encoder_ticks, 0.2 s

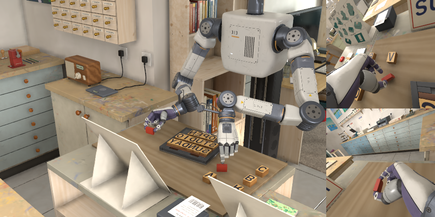R joints 9 27 -46 110 -40 -85 151, 533 -201 67, 85 14 -51, 17 -99 0, 22, tips 14 21 124, 15 71 125, 7 45 63, -10 43 57, -22 42 52. L joints 36 32 -52 107 10 -103 86, 538 199 72, 0 0 -100, -77 -64 0, 11, tips 15 -28 125, 15 -65 126, 6 -43 75, -9 -40 66, -21 -39 59. Torso joints 824. Base. Camera 1596 930 825, -65 -65 -39, -70 72 -2
2147,2354,1522,3302,1591,1084,3769,22,14,21,124,15,71,125,7,45,63,-10,43,57,-22,42,52,2453,2411,1458,3263,2161,881,3022,11,15,-28,125,15,-65,126,6,-43,75,-9,-40,66,-21,-39,59,824,0,0,2048

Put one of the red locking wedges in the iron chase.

2145,2355,1513,3281,1584,1095,3797,7,15,30,122,16,62,124,7,45,63,-10,43,57,-21,42,51,2444,2407,1452,3250,2147,892,3033,12,15,-28,125,16,-65,126,6,-43,75,-10,-40,66,-21,-39,59,825,0,0,2048
